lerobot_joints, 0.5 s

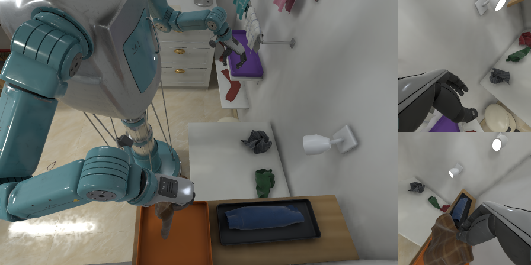R joints -24 55 43 132 67 -83 8, 322 -423 566, 0 0 -100, 99 13 0, 0, tips 16 38 125, 18 51 126, 4 48 125. L joints 7 26 -14 119 13 -83 27, 427 256 417, 0 0 -100, -100 -6 0, 45, tips 15 -17 124, 21 -77 126, 4 -77 125. Torso joints 580. Base. Camera 357 -536 1079, -2 51 -86, 98 17 8
{"right_j1.pos": -23.7, "right_j2.pos": 54.8, "right_j3.pos": 42.6, "right_j4.pos": 131.9, "right_j5.pos": 66.9, "right_j6.pos": -83.4, "right_j7.pos": 8.5, "right_grip.pos": 0, "right_thumb_x.pos": 16.0, "right_thumb_y.pos": 37.8, "right_thumb_z.pos": 124.8, "right_index_x.pos": 18.3, "right_index_y.pos": 50.9, "right_index_z.pos": 125.6, "right_middle_x.pos": 4.3, "right_middle_y.pos": 47.7, "right_middle_z.pos": 124.8, "left_j1.pos": 6.8, "left_j2.pos": 26.4, "left_j3.pos": -13.5, "left_j4.pos": 119.2, "left_j5.pos": 12.9, "left_j6.pos": -82.9, "left_j7.pos": 27.0, "left_grip.pos": 47, "left_thumb_x.pos": 15.1, "left_thumb_y.pos": -16.7, "left_thumb_z.pos": 124.4, "left_index_x.pos": 20.8, "left_index_y.pos": -76.7, "left_index_z.pos": 125.8, "left_middle_x.pos": 3.8, "left_middle_y.pos": -76.8, "left_middle_z.pos": 125.3, "t1.pos": 579.9, "forward.pos": 0.0, "left.pos": 0.0, "turn_left.pos": 0.0}

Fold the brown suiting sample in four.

{"right_j1.pos": -28.7, "right_j2.pos": 48.2, "right_j3.pos": 52.9, "right_j4.pos": 126.9, "right_j5.pos": 70.5, "right_j6.pos": -85.1, "right_j7.pos": -5.1, "right_grip.pos": 0, "right_thumb_x.pos": 16.6, "right_thumb_y.pos": 57.1, "right_thumb_z.pos": 117.6, "right_index_x.pos": 19.3, "right_index_y.pos": 37.5, "right_index_z.pos": 119.9, "right_middle_x.pos": 4.7, "right_middle_y.pos": 43.0, "right_middle_z.pos": 122.2, "left_j1.pos": 6.8, "left_j2.pos": 26.4, "left_j3.pos": -13.6, "left_j4.pos": 119.1, "left_j5.pos": 12.8, "left_j6.pos": -83.0, "left_j7.pos": 27.1, "left_grip.pos": 47, "left_thumb_x.pos": 15.1, "left_thumb_y.pos": -16.5, "left_thumb_z.pos": 124.5, "left_index_x.pos": 20.8, "left_index_y.pos": -76.7, "left_index_z.pos": 125.8, "left_middle_x.pos": 3.8, "left_middle_y.pos": -76.8, "left_middle_z.pos": 124.7, "t1.pos": 579.9, "forward.pos": 0.1, "left.pos": -0.2, "turn_left.pos": 0.0}
